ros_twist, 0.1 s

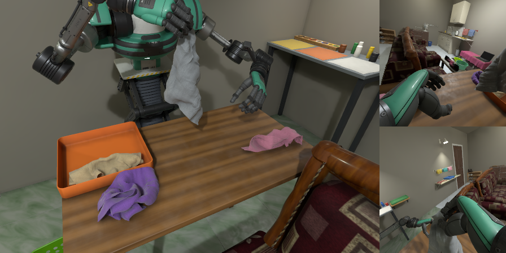R 534 -34 420, -13 79 -60, 91 33 23, 0, tips 16 44 122, 21 59 124, 4 58 124, -13 55 122, -28 57 109. L 585 144 156, -3 -75 -66, -98 14 -12, 50, tips 15 -14 124, 21 -79 125, 4 -79 125, -13 -80 122, -27 -82 109. Base. Camera 1140 -333 541, -73 38 -56, 46 89 1

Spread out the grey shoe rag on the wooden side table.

right_twist: {linear: {x: -0.015, y: 0.024, z: 0.032}, angular: {x: 0.11, y: -0.01, z: -0.06}}
right_gripper: {position: 0.000}
right_thumb: {thumb_x: 0.000, thumb_y: 0.000, thumb_z: 0.000}
right_index: {index_x: 0.000, index_y: 0.000, index_z: 0.000}
right_middle: {middle_x: 0.000, middle_y: 0.000, middle_z: 0.000}
right_ring: {ring_x: 0.000, ring_y: 0.000, ring_z: 0.000}
right_little: {little_x: 0.000, little_y: 0.000, little_z: 0.000}
left_twist: {linear: {x: -0.020, y: -0.057, z: 0.002}, angular: {x: -0.53, y: -0.02, z: 0.20}}
left_gripper: {position: 0.050}
left_thumb: {thumb_x: 0.000, thumb_y: 0.000, thumb_z: 0.000}
left_index: {index_x: 0.000, index_y: 0.000, index_z: 0.000}
left_middle: {middle_x: 0.000, middle_y: 0.000, middle_z: 0.000}
left_ring: {ring_x: 0.000, ring_y: 0.000, ring_z: 0.000}
left_little: {little_x: 0.000, little_y: 0.000, little_z: 0.000}
cmd_vel: {linear: {x: 0.000, y: 0.000}, angular: {z: 0.00}}
